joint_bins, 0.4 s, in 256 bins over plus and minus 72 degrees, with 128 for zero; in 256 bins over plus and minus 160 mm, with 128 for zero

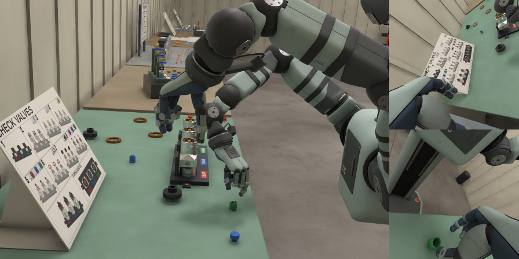R joints 130 12 45 95 10 -62 -116, 404 -7 59, 0 -1 -100, -74 67 -1, 20, tips 13 17 104, 12 62 105, 5 37 62, -8 33 55. L joints 162 35 28 65 59 -62 -90, 504 348 315, -1 0 -100, -82 57 1, 66, tips 13 0 105, 20 -79 106, 5 -78 106, -8 -34 55. Torso joints 621. Base. Camera 409 1093 547, 10 -95 -29, -99 -12 5

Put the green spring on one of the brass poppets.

128 128 128 128 128 128 128 63 128 128 128 128 128 128 128 128 128 128 128 128 128 128 128 128 128 128 128 209 128 128 128 128 128 128 128 128 128 128 128 128 128 128 128 128
